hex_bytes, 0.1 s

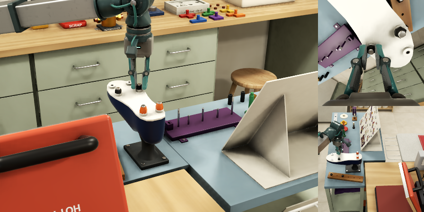R -48 498 1162, 0 100 0, -99 0 11, 16. Base. Camera 667, 0 44 90, 100 -1 0

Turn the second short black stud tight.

800800800800802809AD7800800800
